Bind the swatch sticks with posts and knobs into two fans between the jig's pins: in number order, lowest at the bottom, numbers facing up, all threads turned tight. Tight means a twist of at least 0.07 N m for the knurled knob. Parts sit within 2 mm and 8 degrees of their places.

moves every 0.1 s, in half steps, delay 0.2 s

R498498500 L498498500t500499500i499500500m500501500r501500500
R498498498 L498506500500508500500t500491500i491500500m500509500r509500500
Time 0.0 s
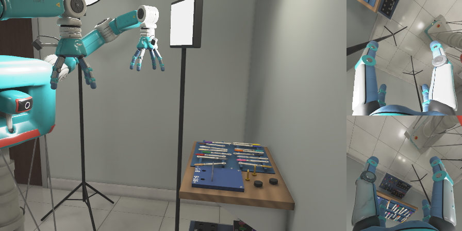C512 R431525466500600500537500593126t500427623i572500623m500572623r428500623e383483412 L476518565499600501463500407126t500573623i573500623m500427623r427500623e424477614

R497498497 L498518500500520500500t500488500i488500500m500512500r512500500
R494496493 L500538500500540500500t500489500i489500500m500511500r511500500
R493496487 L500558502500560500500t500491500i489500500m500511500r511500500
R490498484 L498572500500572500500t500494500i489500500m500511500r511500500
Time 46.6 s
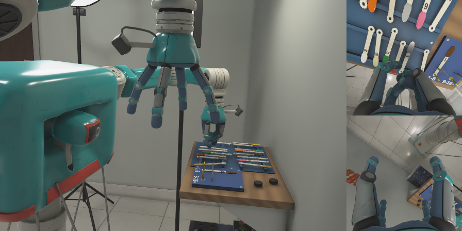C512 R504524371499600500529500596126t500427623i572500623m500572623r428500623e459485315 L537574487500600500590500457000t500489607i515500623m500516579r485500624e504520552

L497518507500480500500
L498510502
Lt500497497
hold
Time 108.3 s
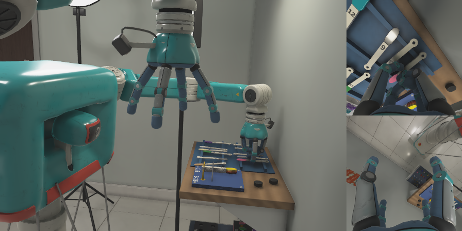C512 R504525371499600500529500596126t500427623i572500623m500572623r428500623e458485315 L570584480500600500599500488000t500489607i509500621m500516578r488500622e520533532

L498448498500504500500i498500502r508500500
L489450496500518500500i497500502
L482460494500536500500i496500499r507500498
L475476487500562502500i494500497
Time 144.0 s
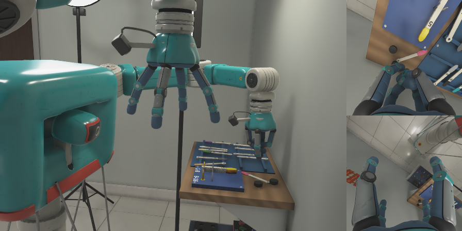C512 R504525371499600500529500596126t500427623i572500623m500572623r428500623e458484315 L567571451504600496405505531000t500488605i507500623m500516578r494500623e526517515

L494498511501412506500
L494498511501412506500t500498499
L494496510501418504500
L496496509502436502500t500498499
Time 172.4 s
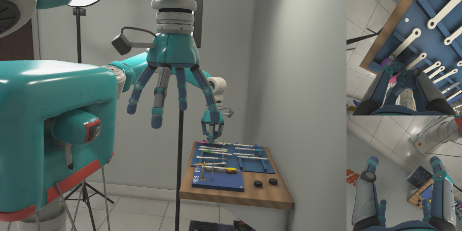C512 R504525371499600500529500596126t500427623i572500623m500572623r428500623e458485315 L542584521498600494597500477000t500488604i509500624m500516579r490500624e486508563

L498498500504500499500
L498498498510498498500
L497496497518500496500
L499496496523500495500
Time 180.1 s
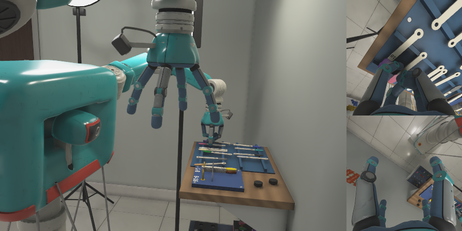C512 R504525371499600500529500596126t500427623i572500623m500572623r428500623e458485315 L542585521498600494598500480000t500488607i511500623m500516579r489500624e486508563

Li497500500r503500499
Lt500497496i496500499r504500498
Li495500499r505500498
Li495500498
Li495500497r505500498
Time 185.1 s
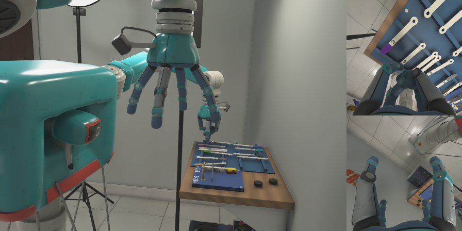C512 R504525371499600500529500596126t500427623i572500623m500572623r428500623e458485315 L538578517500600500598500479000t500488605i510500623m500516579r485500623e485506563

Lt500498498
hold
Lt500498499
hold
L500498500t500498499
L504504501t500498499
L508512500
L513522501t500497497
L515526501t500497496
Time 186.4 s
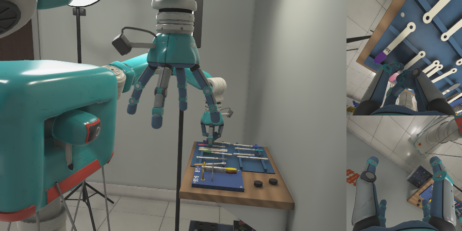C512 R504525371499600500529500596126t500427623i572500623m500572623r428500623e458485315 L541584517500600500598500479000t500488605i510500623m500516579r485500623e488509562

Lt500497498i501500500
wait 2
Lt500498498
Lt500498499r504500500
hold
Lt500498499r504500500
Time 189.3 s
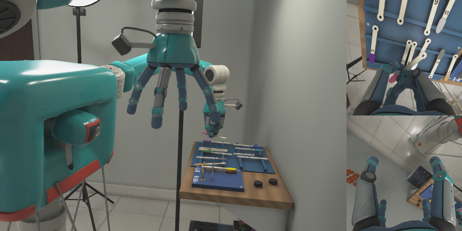C512 R504525371499600500529500596126t500427623i572500623m500572623r428500623e458485315 L541572504500600500564500423000t500488605i510500623m500516579r490500623e494507558

L498496437500594500500
L498496437500594500500
L498498437500594500500
L498498437500594498500e540508460
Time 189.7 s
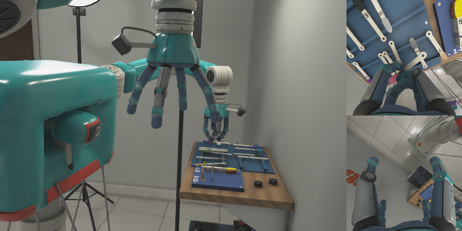C512 R504524371499600500529500596126t500427623i572500623m500572623r428500623e458485315 L541572490500600500498500400000t500488605i510500623m500516579r490500623e503511552

L498498435500594498500e540504457
L498496435500596500500
L498496437500596500500
L498498437500594500500
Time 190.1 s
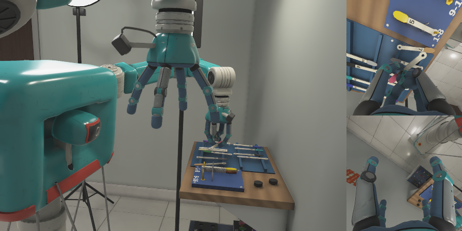C512 R504525371499600500529500596126t500427623i572500623m500572623r428500623e458485315 L541572476500600500433500426000t500488605i510500623m500516579r490500623e512512543

L498498437500594500500
L499496439500592500500
L499496447500580498500
L498498462500558498500
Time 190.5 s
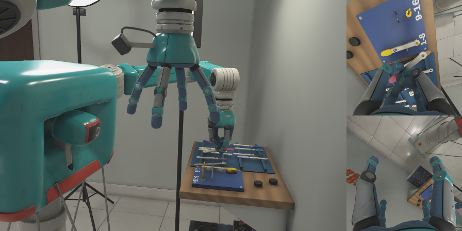C512 R504525371499600500529500596126t500427623i572500623m500572623r428500623e458485315 L541572463500600500401499486000t500488605i510500623m500516579r490500623e519516532

L497498478500534500500
L498498492500514500500
hold
hold
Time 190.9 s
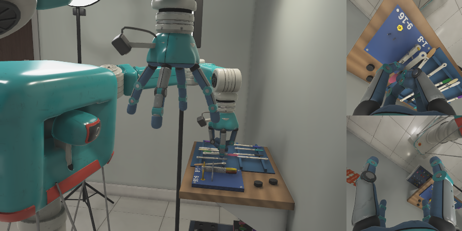C512 R504525371499600500529500596126t500427623i572500623m500572623r428500623e458485315 L541572457500600500401500516000t500488605i510500623m500516579r490500623e522517527

hold
hold
L498496500
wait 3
L498502500
L496508501
L496516501e502504500
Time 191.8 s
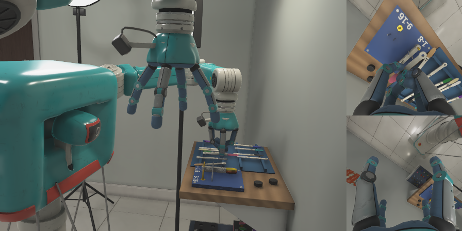C512 R504525371499600500529500596126t500427623i572500623m500572623r428500623e458485315 L541572457500600500401500515000t500488605i510500623m500516579r490500623e522517527

L496522499e502504498
L496520499
L498518500
L498516500
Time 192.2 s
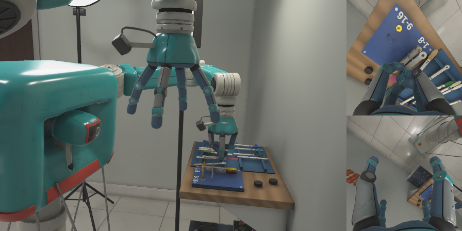C512 R504525371499600500529500596126t500427623i572500623m500572623r428500623e458485315 L540576457500600500401500515000t500488605i510500623m500516579r490500623e522518527

L498516500
L498514500
L500510500
L500504500
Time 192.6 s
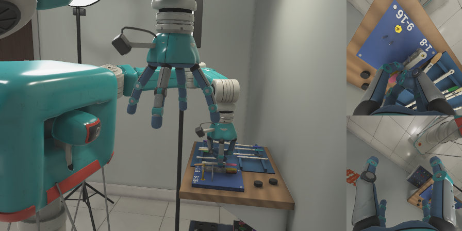C512 R504525371499600500529500596126t500427623i572500623m500572623r428500623e458485315 L540581457500600500401500515000t500488605i510500623m500516579r490500623e522520527

L498500500
hold
hold
hold
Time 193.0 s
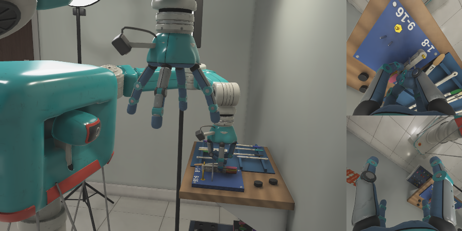C512 R504525371499600500529500596126t500427623i572500623m500572623r428500623e458485315 L540582457500600500401500515000t500488605i510500623m500516579r490500623e522521527

Lt500497497i508500499r492500499
Li509500499r491500499
Li509500499r491500499
Li505500501r495500501
Li500500501r501500501
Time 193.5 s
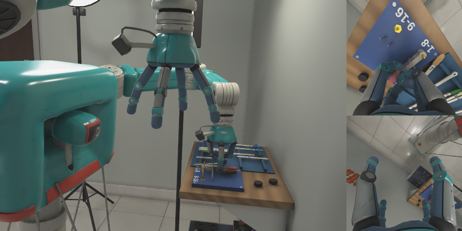C512 R504525371499600500529500596126t500427623i572500623m500572623r428500623e458485315 L540582457500600500401500515000t500488605i515500622m500516579r484500621e522521527

Lt500498498i497500501
Lt500498499r504500501
hold
hold
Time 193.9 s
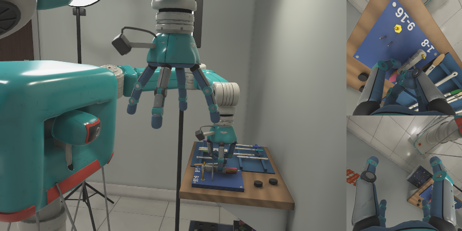C512 R504525371499600500529500596126t500427623i572500623m500572623r428500623e458485315 L540582457500600500401500515000t500488605i517500623m500516579r483500622e522521527

L498484500t500498499
L498472500500498500500t500498499
L498462502500484500500
L497460507500466500500t500497497
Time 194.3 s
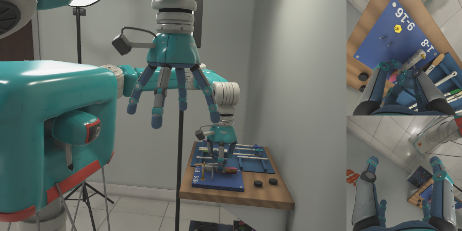C512 R504525371499600500529500596126t500427623i572500623m500572623r428500623e458485315 L540580457500600500401500515000t500488606i515500623m500516579r485500623e522519527

L498470511500440500500t500497496
L499486513500418500500
L497496513500404500500
L497498515500400500500
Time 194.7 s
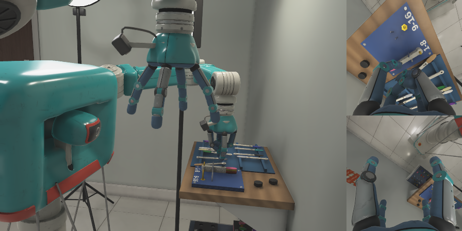C512 R504524371499600500529500596126t500427623i572500623m500572623r428500623e458485315 L540574458500600500402500482000t500488605i515500623m500516579r485500623e521517529

L497498515498400500500e492490512
L497498515498400500500e491486514
L497496515500400500500
L497498515500400500500t500498499
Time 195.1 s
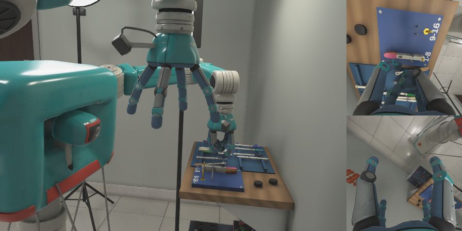C512 R504524371499600500529500596126t500427623i572500623m500572623r428500623e458484315 L540574461500600500439499421000t500488605i515500623m500516579r485500623e520515531

L499496515500400498500
L497498515500400498500
L497498515500400500500t500498499
L497498515500400500500t500498499
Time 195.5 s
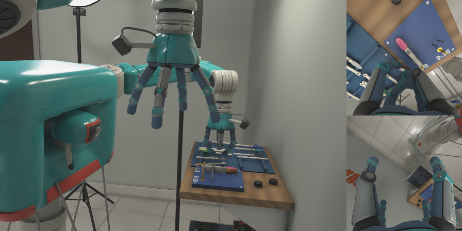C512 R504525371499600500529500596126t500427623i572500623m500572623r428500623e458485315 L540574465500600500510500400000t500488606i515500623m500516579r485500623e518514534

L497496515500400500500
L497496515498400500500t500497496e490490512
L497496515498400500500e490490512
L499498515500400500500e492490510
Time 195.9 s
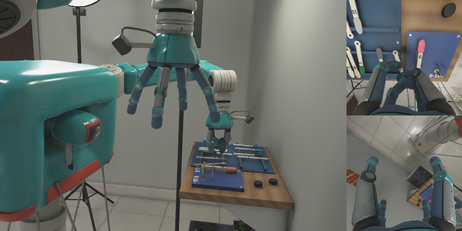C512 R504525371499600500529500596126t500427623i572500623m500572623r428500623e458485315 L539574468500600500574500433000t500489607i515500623m500516579r485500623e516513536

L499506513500410500500t500497497
L498512511500426500500
L498516509500452500500
L499516504500478500500
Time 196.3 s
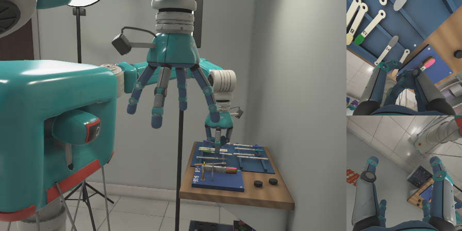C512 R504525371499600500529500596126t500427623i572500623m500572623r428500623e458485315 L539575470500600500600500496000t500488605i515500623m500516579r485500623e515512538

L498510500t500498498
hold
L498498500t500498499
hold
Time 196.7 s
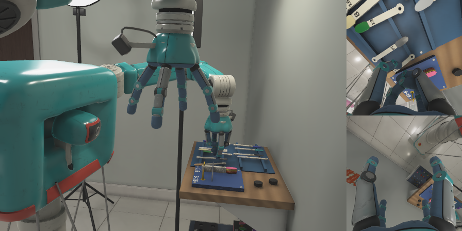C512 R504525371499600500529500596126t500427623i572500623m500572623r428500623e458485315 L539578471500600500599500512000t500488605i515500623m500516579r485500623e515513539

Lt500498499
Lt500498499
hold
Lt500497497
L498498500t500497496
L498506500
L498516500
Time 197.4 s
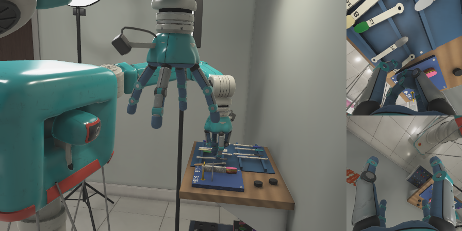C512 R504525371499600500529500596126t500427623i572500623m500572623r428500623e458485315 L539578471500600500599500512000t500489606i515500623m500516579r485500623e515513539

L498524502t500497497
L498526500
L498520500t500497498
L498512500
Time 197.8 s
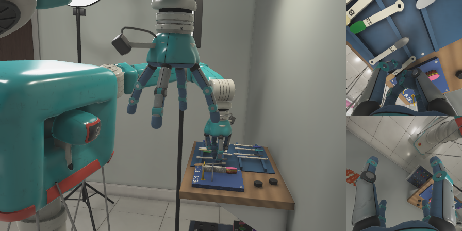C512 R504525371499600500529500596126t500427623i572500623m500572623r428500623e458485315 L539582471500600500599500512000t500488605i515500623m500516579r485500623e516515538

hold
Lt500498498
Lt500498499
hold
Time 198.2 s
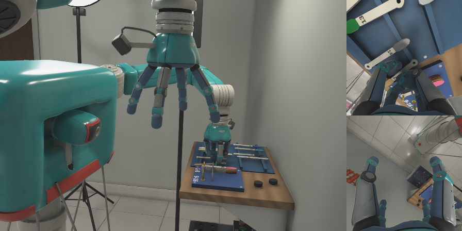C512 R504525371499600500529500596126t500427623i572500623m500572623r428500623e458485315 L539585471500600500599500512000t500488607i515500623m500516579r485500623e516516538

Lt500498499
hold
Lt500497496i495500500r505500500
Li495500501
hold
Lt500497497
hold
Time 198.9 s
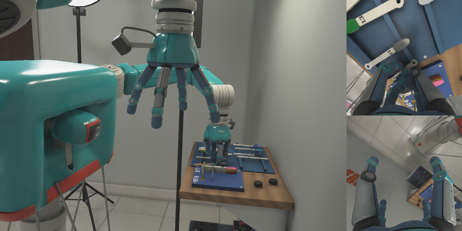C512 R504525371499600500529500596126t500427623i572500623m500572623r428500623e458485315 L539585471500600500599500512000t500488605i512500624m500516579r489500623e516516538

Li497500499r502500500
Li496500498r503500499
Lt500498498i496500497
Li495500497r504500498
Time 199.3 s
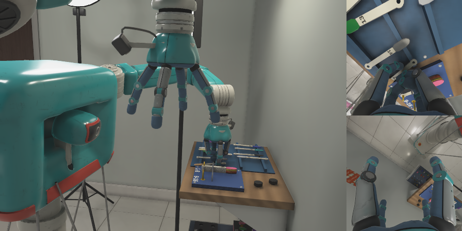C512 R504525371499600500529500596126t500427623i572500623m500572623r428500623e458485315 L539585471500600500599500512000t500488605i511500624m500516579r489500624e516516538

Lr505500497
Lt500498499
Lr506500496
Lt500498500i496500499
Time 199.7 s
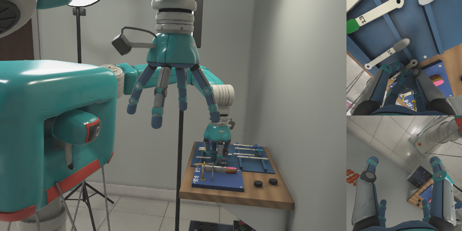C512 R504525371499600500529500596126t500427623i572500623m500572623r428500623e458485315 L539585471500600500599500512000t500488606i510500623m500516578r490500623e516516538

hold
L498498502500496500500
L499498504500490498500
L499496506500486498500
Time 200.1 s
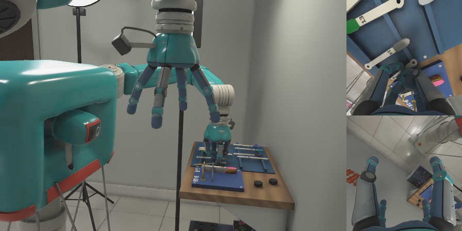C512 R504525371499600500529500596126t500427623i572500623m500572623r428500623e458485315 L539585471500600500599500513000t500489608i511500624m500515579r491500622e516516538

L499496506500482500500
L500498508500482500500
L500498508500484500500
L499498504500488500500
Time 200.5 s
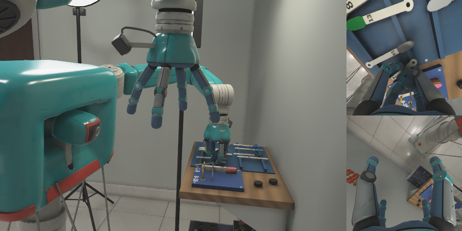C512 R504525371499600500529500596126t500427623i572500623m500572623r428500623e458485315 L539585473500600500597500524000t500489608i511500624m500515579r491500622e515516539

hold
L500498502500498500500
hold
hold
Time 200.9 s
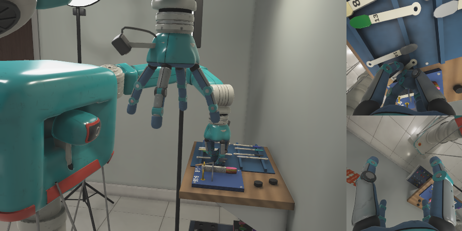C512 R504525371499600500529500596126t500427623i572500623m500572623r428500623e458485315 L540585473500600500595500530000t500488607i511500624m500516579r491500622e515516540

L498496500
hold
hold
L498496500
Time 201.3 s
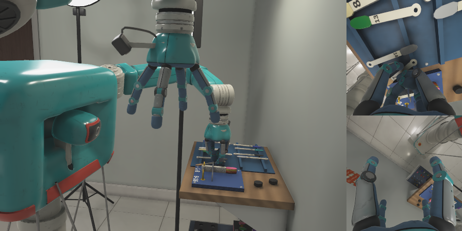C512 R504525371499600500529500596126t500427623i572500623m500572623r428500623e458485315 L540585473500600500595500530000t500489608i511500624m500516579r491500622e515516540

hold
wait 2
Lt500497495i506500500r491500499
Li509500500
Lt500497496r491500499
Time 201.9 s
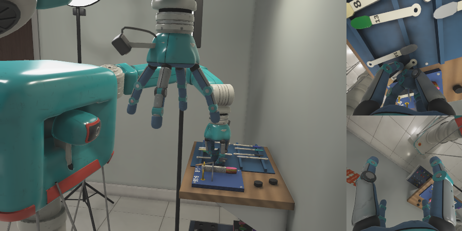C512 R504525371499600500529500596126t500427623i572500623m500572623r428500623e458485315 L540585473500600500595500530000t500488607i511500624m500515579r490500622e515516540

Li504500500r494500501
Li499500500r500500502
Li497500499r502500502
Lt500498498r503500501
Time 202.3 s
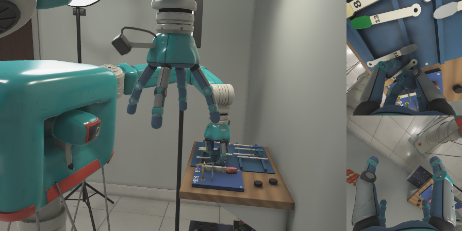C512 R504525371499600500529500596126t500427623i572500623m500572623r428500623e458485315 L540585474500600500595500530000t500488605i518500624m500516578r481500622e515516540

Lt500498499
Li499500500r502500500
Lt500498499
Lt500498499
hold
Lt500497496
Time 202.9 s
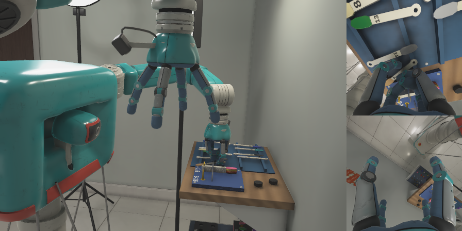C512 R504525371499600500529500596126t500427623i572500623m500572623r428500623e458485315 L540585473500600500595500530000t500489607i516500623m500516579r485500623e515516540

L496496499
L493498497
L487498497t500497497
L483498498
L481498496
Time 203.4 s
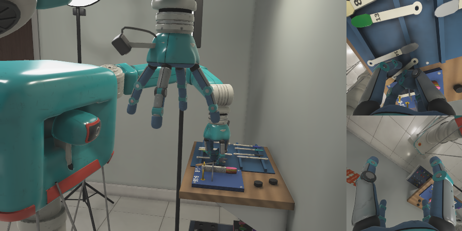C512 R504525371499600500529500596126t500427623i572500623m500572623r428500623e458485315 L538585473500600500595500530000t500488605i515500623m500516579r485500623e515516540

L483498496
L487498497t500498498
L491498498
L494498499t500498498
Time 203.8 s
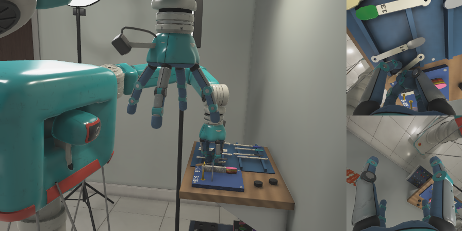C512 R504525371499600500529500596126t500427623i572500623m500572623r428500623e458485315 L535585472500600500595500530000t500488605i515500623m500516579r485500623e515516540

Lt500498499
hold
Lt500498499
Li495500500r505500500
Lt500497497
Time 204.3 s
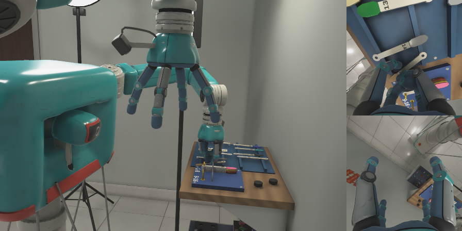C512 R504525371499600500529500596126t500427623i572500623m500572623r428500623e458485315 L534585472500600500595500530000t500488606i515500623m500516579r485500623e515516540

Lt500497496i495500500
hold
Lr501500500
Li497500499r502500500
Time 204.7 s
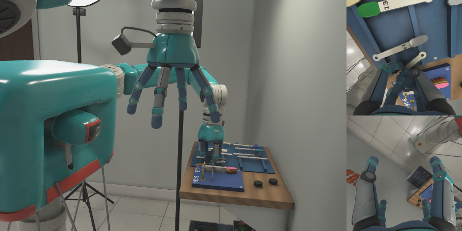C512 R504525371499600500529500596126t500427623i572500623m500572623r428500623e458485315 L534585472500600500595500530000t500488605i511500624m500516579r489500623e515516540

Lr503500500
Li496500498r504500499
Li495500498
Lt500498499r505500498
Lr505500497
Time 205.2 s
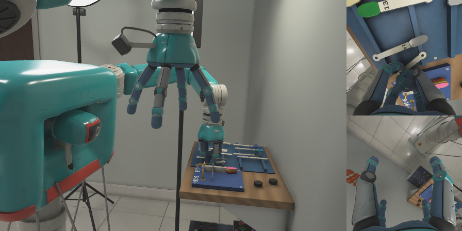C512 R504525371499600500529500596126t500427623i572500623m500572623r428500623e458485315 L534585472500600500595500530000t500488605i510500623m500516578r490500624e515516540

Lr505500496
Lt500498499i495500497
L498494500
L498486500
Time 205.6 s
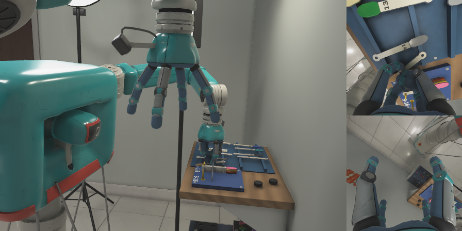C512 R504525371499600500529500596126t500427623i572500623m500572623r428500623e458485315 L534585472500600500595500530000t500488606i510500624m500516578r490500623e515516540

L498474500
L498458500
L500446498500504500500
L499450496500518500500
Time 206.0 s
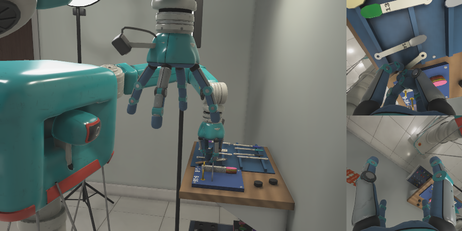C512 R504525371499600500529500596126t500427623i572500623m500572623r428500623e458485315 L534582472500600500595500530000t500489607i510500623m500516579r490500622e514514541

L501460496500536500500e499480494
L503476493500562500500
L504488489502584500500
L503496487502594500500
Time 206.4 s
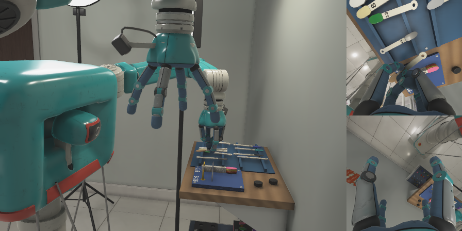C512 R504525371499600500529500596126t500427623i572500623m500572623r428500623e458485315 L535572471500600500599500511000t500488606i510500623m500516579r490500622e514510540

L505498485500598498500
L503498487500600498500
L503498487502600498500e508500488
L505498487502598500500
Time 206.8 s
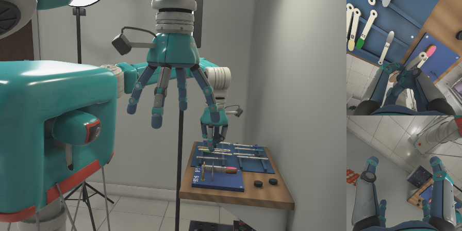C512 R504524371499600500529500596126t500427623i572500623m500572623r428500623e458485315 L536572468501600500583499444000t500488607i510500623m500516579r490500622e516512537

L505496485502598500500
L503498487502600500500
L503498487502600498500
L503498487502598498500
